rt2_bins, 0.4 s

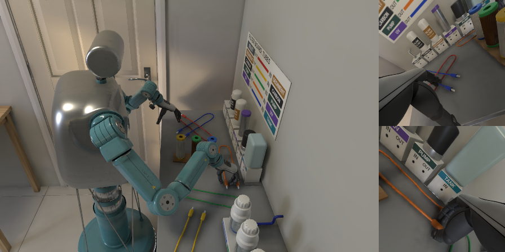R 533 -265 20, -1 -3 -100, 96 -27 -1, 27, tips 15 26 124, 21 68 125, 4 68 125. L 375 176 86, -5 0 -100, -100 0 5, 96, tips 15 12 123, 21 -106 124, 4 -106 125. Base. Camera 85 -1011 928, 27 77 -58, 95 -30 3

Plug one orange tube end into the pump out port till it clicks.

0 128 128 126 128 128 128 183 128 128 128 128 128 128 128 128 128 128 128 128 128 128 128 0 128 128 128 128 128 128 128 128 128 128 128 128
